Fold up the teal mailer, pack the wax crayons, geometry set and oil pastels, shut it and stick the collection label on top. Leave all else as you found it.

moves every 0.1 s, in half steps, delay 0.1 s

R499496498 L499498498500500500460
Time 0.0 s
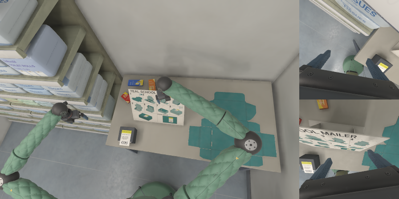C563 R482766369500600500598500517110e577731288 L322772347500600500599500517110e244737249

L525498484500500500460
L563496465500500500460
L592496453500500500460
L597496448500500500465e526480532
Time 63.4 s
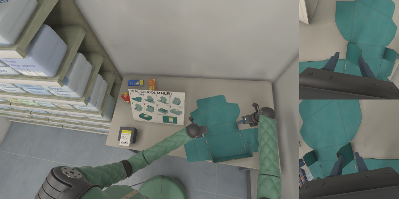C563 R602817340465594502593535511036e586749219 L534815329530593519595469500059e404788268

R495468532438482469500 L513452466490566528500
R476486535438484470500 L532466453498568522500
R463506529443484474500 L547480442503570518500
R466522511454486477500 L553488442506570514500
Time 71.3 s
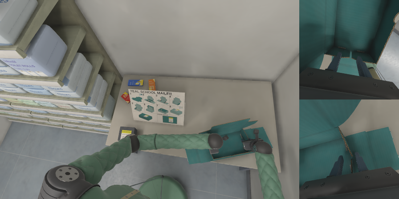C563 R604825311494591542599500514036e589753165 L544815301499600504513504401047e418774303

R492496498
hold
L492492498500494500500
L482454491503478497500
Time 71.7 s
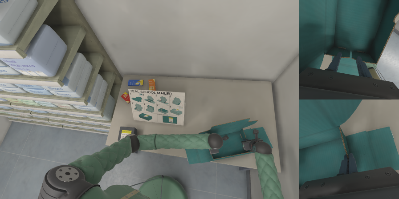C563 R603825311494591542599500514002e589753165 L544815301499600504513504401047e418774303

L467428483502460492500
L448442479497448489500
R490498499 L426472484493442488500
R477498500500504500500 L403486492491440487500
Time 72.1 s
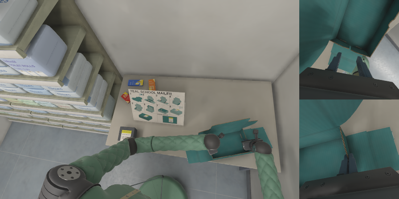C563 R603825311494591542599500514002e589753164 L537805299503600504538503408047e412778297

R463496500500508500500 L382492505491442487500
R446498502500510500500 L366496519493446488500
R431498502500512500500 L352502532492448490500
R420498503500514500500 L345508543491450494500
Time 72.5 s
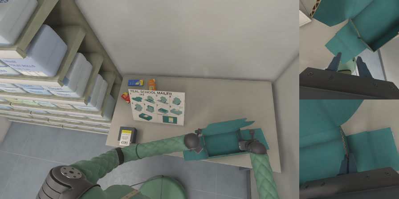C563 R596825311496591542600500509002e586756164 L514803299511599501572493431047e388785283

R417498502500514500500 L337512551491450495500e358490451
R423498502500514500500 L346516553491450495500e370484452
R433498502500512500500 L355518552490448497500
R448498500500508500500 L374520544490446499500
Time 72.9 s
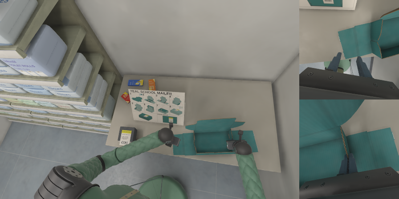C563 R580825312501591542600500499002e579762163 L482806309516599499591485463047e357783271

R463498500500506500500 L399516535492452500500
L448508517496472499500
R494498500
hold
